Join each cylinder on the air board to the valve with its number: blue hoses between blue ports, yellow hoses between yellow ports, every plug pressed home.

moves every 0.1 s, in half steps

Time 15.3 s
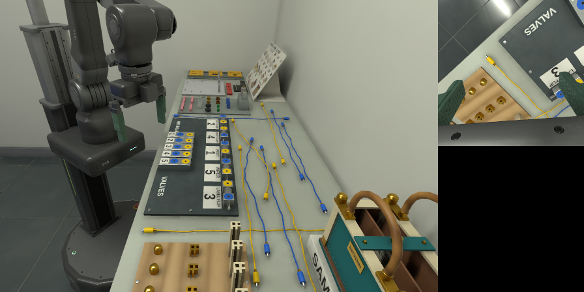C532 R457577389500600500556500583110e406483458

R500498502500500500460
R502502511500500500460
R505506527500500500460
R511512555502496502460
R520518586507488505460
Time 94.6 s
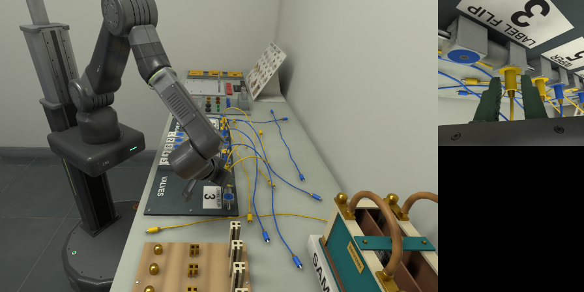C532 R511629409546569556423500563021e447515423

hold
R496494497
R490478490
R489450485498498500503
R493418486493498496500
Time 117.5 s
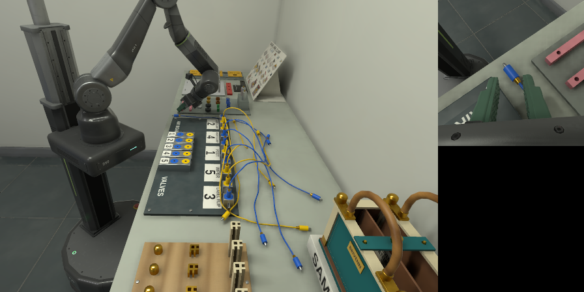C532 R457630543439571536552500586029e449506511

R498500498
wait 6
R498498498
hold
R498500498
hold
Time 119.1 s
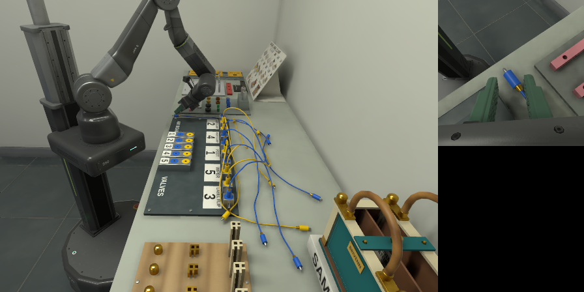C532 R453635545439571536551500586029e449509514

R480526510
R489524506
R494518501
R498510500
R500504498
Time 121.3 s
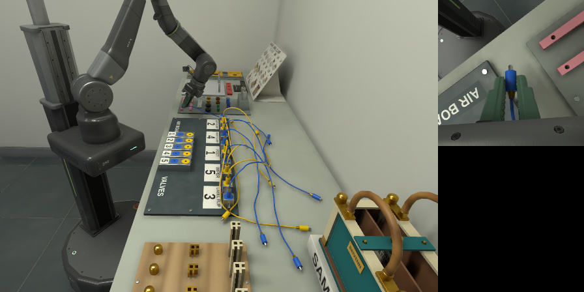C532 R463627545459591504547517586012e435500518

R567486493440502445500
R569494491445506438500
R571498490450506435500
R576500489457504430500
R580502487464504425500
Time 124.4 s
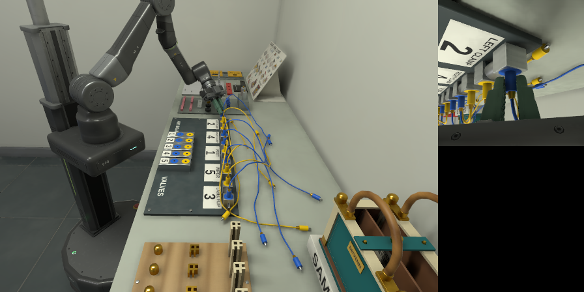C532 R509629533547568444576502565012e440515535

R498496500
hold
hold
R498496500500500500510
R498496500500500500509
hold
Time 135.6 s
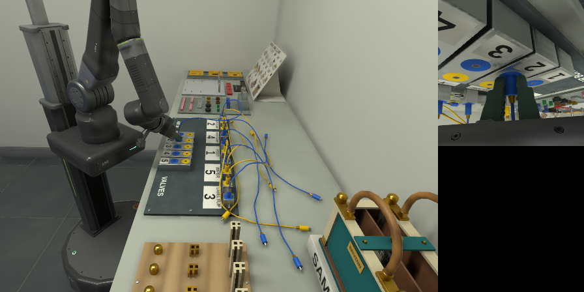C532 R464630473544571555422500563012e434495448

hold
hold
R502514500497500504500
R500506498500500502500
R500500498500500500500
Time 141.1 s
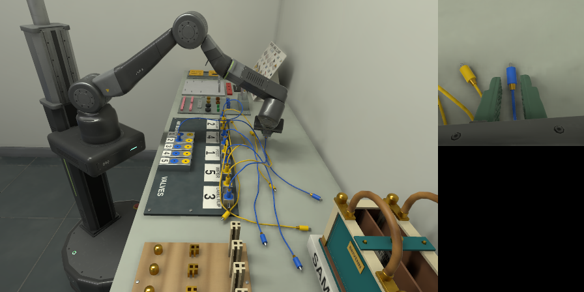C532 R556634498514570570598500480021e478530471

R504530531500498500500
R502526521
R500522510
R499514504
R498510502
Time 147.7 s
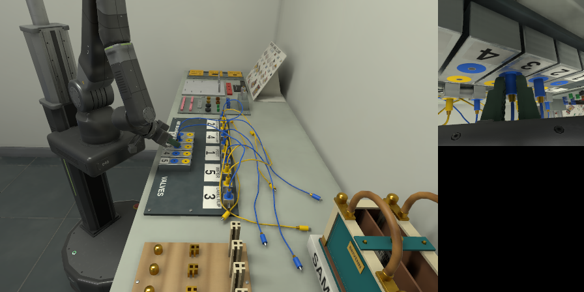C532 R465630461556568548435500576012e429496439

R500498500500500500500
R500496500
hold
hold
R500496500500500500510
R500496500500500500509
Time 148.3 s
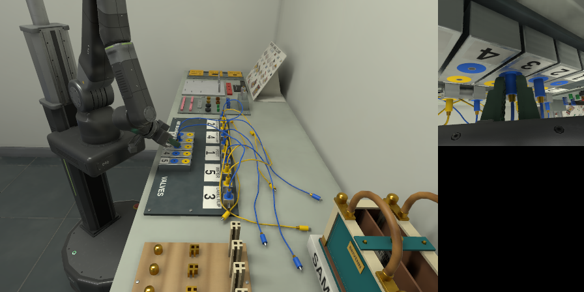C532 R465630461555569548434500576012e429495440

hold
hold
hold
hold
R493492496
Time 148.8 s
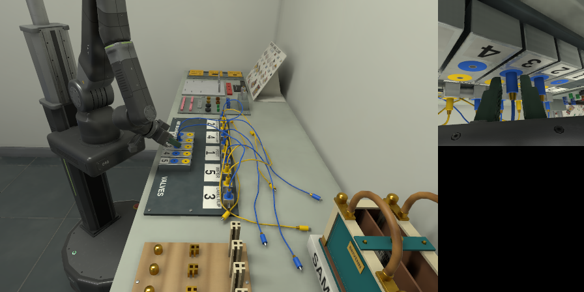C532 R465629461555568548435500576021e429495440

R486480489
R472456478
R458430465
R473410472497498495500
R515400495494492491500
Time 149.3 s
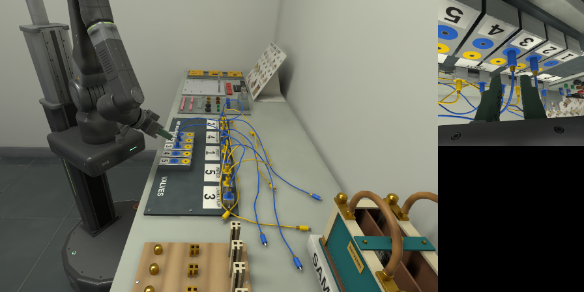C532 R458615454556568548434501575021e411485451

R557402522497490493500
R580412536506492499500
R591430543520500512500
R595446545535510529500
R596462548542518545500
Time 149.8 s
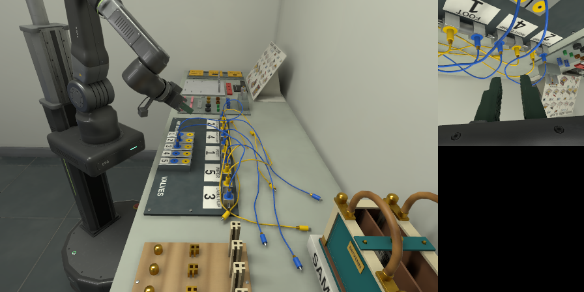C532 R479593463550566557433487573021e403481466

R598474550540520553500
R598482550537522558500
R598490550533526562500
R598494550528528565500
R598496550524530566500
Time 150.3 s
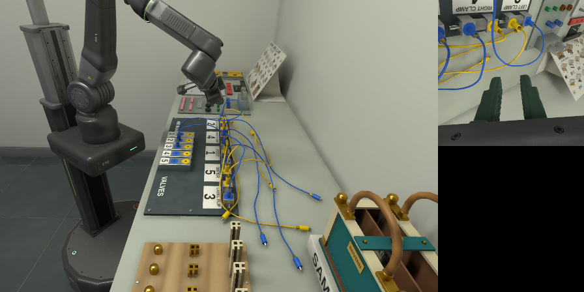C532 R506589477527566570473435571021e426488465

R598498548518534565500
R598502550513536566500
R596514550509538567500
R593530547505540568500
R582550541500542573500
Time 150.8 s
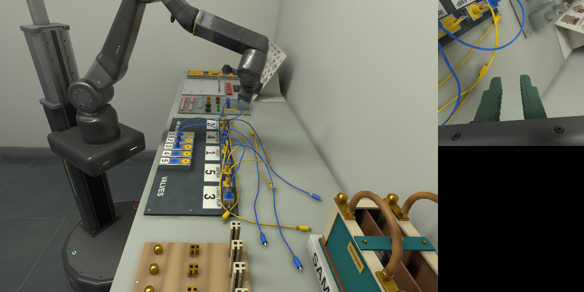C532 R533592490507569572540432561021e452502468

R563572531496546579500
R542592523493548578500
R524608515489546577500
R512610513489538565500
R505600515491524547500
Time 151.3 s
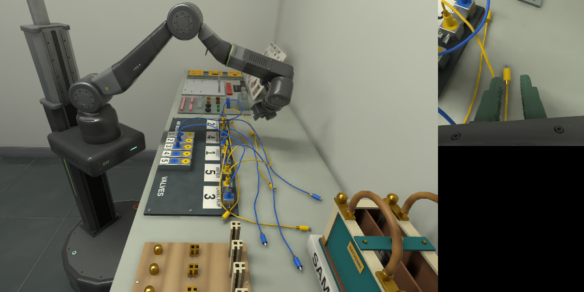C532 R545618497484571568592486536021e475526472

R497576516495512527500
R493548515497504514500
R494522511
R497508505
R498500502500500500500
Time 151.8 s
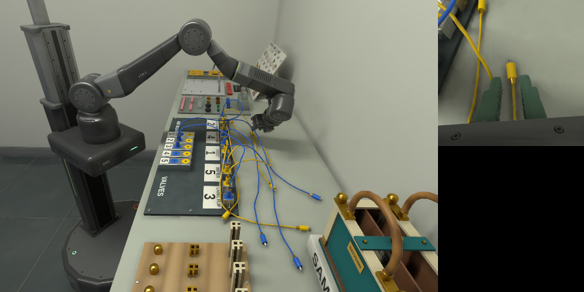C532 R545631500478571567595500532021e481536474

hold
hold
hold
R494510511500498500500
R489522524500496500500
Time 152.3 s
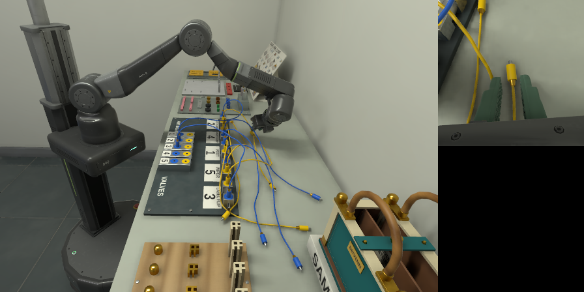C532 R544632502477571567595501533021e481536475

R485528532500494498500
R486528530500494498500
R490526520
R494524509
R495516503
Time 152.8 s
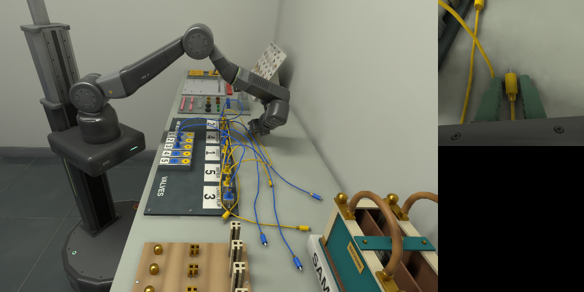C532 R542640507475571566594500535021e483540479

R496510501
hold
R498504502500500500479
hold
hold
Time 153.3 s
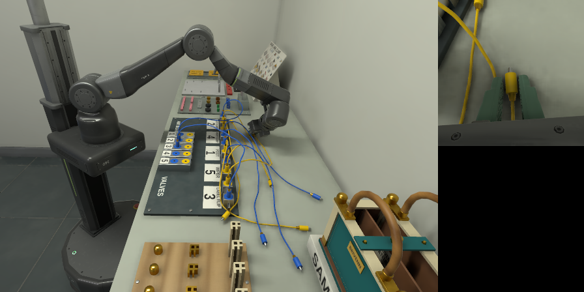C532 R542640507475570566593500536013e484541479

hold
hold
hold
hold
hold
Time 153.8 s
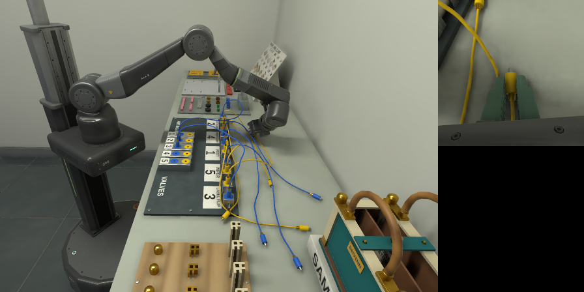C532 R542640507474570566593500536012e484541479

R498484500
R498462500501500496500
R494424499502496490500
R489392494504490480500
R487376491508478461500
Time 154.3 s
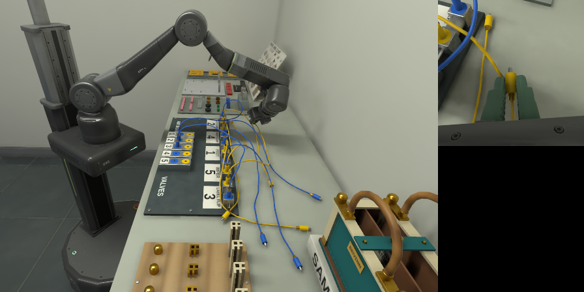C532 R541622507479572567591488540012e477530478

R486374489511464443500
R477380483512452429500
R464392475511444423500
R447410459509442422500
R431428445507444426500
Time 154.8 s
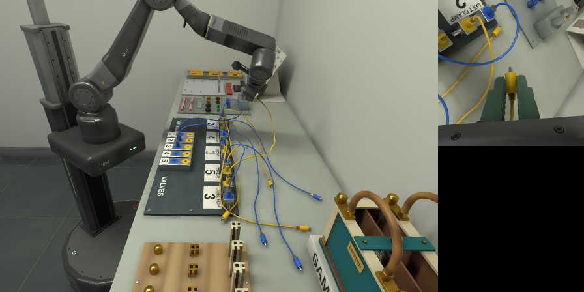C532 R532594499498573568536437569012e456505475

R417450435502448431500
R408472429499450434500
R405488426496452436500
R405498426493454435500
R405502426488456436500
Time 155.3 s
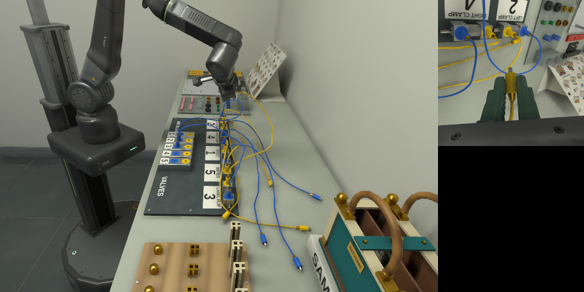C532 R507589480513572568463440571012e432490467

R407502426486458438500
R407504424482458437500
R409510427478460438500
R412524429475462442500
R418542433476464448500
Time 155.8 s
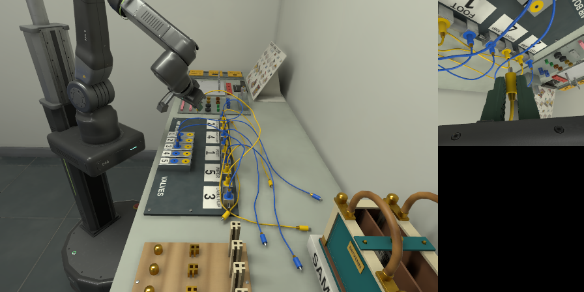C532 R482593460531572562417488555012e412483464

R430570443481464462500
R447596457487466475500
R470612478498472491500
R486614497505480505500
R500592522505490507500
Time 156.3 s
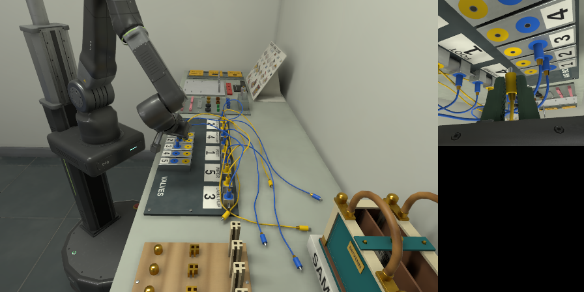C532 R473620453524571566406501533012e428492447

R507562538504496503500
R506528540
R504508529
R503498515
hold
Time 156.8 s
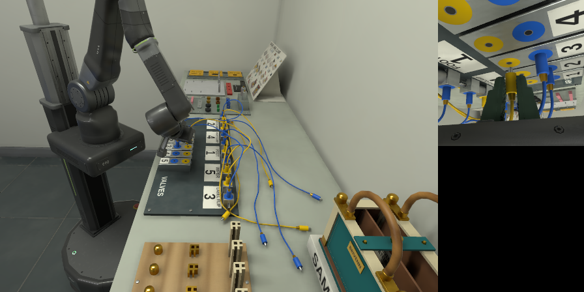C532 R474625461523570567405500532012e437497447

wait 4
R500500502
hold
hold
hold
R498502500
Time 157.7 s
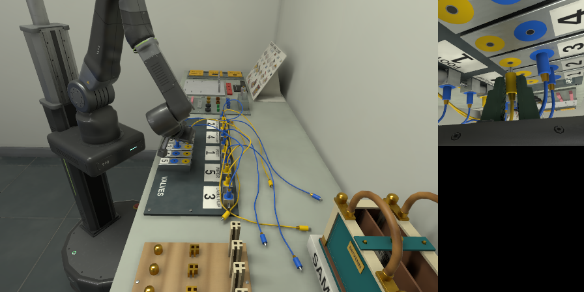C532 R475626461523570567405500532012e437497447

R498506500
R498510500
R498510502500500502500
R498512502
R498518502498500500500
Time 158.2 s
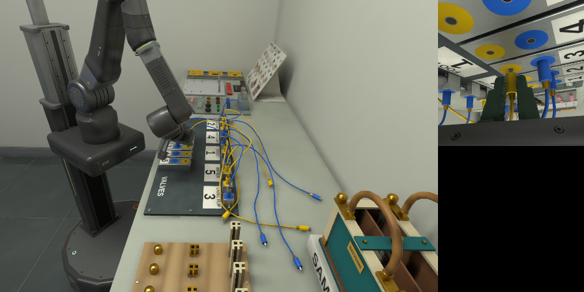C532 R475628460523570568405500532012e439498445

R497524504
R499528504
R499532504
R501532506
hold
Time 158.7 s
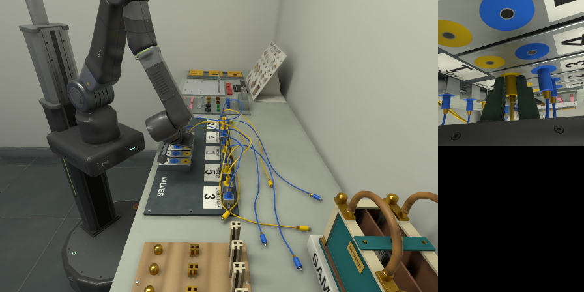C532 R474630460524569568405501532012e441501443

hold
hold
R500512502498500502500
R498504500
R498500500498500500500
R498496500
